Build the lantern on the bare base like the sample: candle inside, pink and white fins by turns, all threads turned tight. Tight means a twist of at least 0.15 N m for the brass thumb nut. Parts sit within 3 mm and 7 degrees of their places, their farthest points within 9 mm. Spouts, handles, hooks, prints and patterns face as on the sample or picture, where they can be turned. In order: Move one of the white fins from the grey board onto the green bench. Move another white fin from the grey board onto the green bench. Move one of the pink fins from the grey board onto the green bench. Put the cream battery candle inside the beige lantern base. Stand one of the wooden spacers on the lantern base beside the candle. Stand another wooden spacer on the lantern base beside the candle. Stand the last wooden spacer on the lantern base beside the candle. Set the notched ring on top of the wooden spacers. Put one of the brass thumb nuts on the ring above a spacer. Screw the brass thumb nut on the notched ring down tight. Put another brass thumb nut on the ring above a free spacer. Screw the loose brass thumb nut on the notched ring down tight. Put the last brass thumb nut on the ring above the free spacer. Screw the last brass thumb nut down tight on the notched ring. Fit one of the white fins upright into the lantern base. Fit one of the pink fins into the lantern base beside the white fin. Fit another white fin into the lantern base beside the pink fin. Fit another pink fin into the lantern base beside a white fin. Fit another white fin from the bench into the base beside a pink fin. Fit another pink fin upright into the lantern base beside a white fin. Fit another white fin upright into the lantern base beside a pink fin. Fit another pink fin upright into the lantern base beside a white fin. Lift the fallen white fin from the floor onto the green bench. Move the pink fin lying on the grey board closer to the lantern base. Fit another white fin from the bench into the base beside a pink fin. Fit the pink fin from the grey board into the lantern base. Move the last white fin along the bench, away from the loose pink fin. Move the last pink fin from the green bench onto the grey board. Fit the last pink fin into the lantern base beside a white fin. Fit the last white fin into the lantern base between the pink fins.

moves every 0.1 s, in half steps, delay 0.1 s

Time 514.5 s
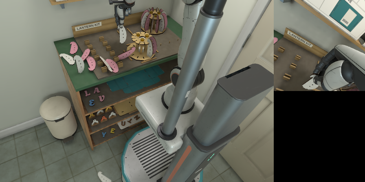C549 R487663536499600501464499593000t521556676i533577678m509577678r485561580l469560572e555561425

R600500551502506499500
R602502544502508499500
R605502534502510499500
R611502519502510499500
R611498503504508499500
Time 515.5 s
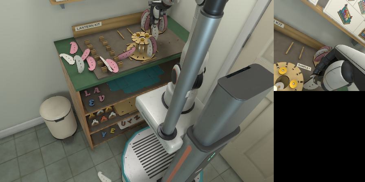C549 R540663539499600505476495597000t521556676i533577678m509577678r485561580l469560572e564558409

R501506451499502498500
R483508471
R477506486
R483504495498500499500
hold
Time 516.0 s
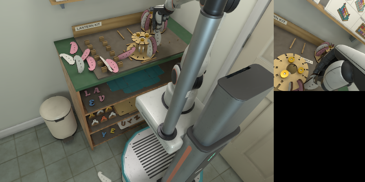C549 R539665530500600505477495597000t521556676i533577678m509577678r485561580l469560572e565559403

hold
hold
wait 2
R498500499
hold
hold
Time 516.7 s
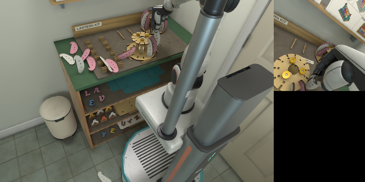C549 R538665530500600505477495597000t521556676i533577678m509577678r485561580l469560572e565558404

hold
R502500499501500502500
R502502501502500507500
R502504501502500507500
R498506499501500504500
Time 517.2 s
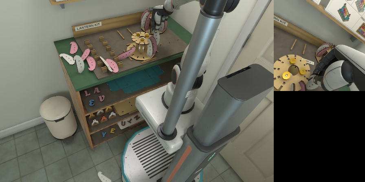C549 R538666531497600506478494597000t521556676i533577678m509577678r485561580l469560572e565558404

R497508497
R495510497
R494510498
R494510498
R493512496
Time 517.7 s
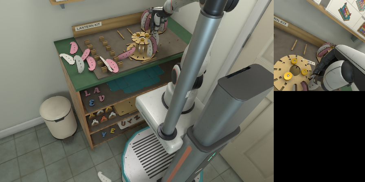C549 R537668531496600506478493597000t521556676i533577678m509577678r485561580l469560572e565558405

R493512496
R492512498
R492514498
R495514497
R497512497
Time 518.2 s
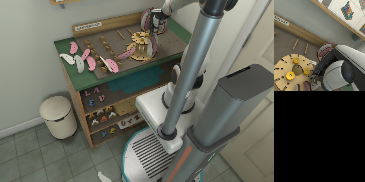C549 R535671530497600506478493597000t521556676i533577678m509577678r485561580l469560572e565558406

R499512498
R499514498
R501516498
R501516498
R501518498
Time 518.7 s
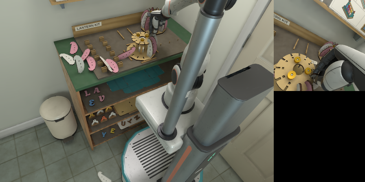C549 R535672530496600507478493597000t521556676i533577678m509577678r485561580l469560572e565558407

R500500500500500500500
hold
hold
hold
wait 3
R501500496499500502500
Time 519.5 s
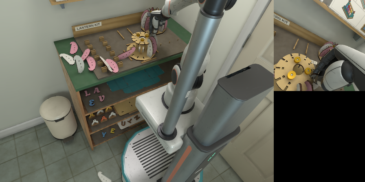C549 R535672530496600507478493597000t521556676i533577678m509577678r485561580l469560572e565558407

R499500496503500505500
R501498496
hold
R498502499
R498506499
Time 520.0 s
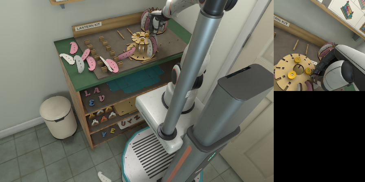C549 R535672530494600508478491597000t521556676i533577678m509577678r485561580l469560572e565558406

R501510498
R501514498
R501514498
R499514498
R501512498
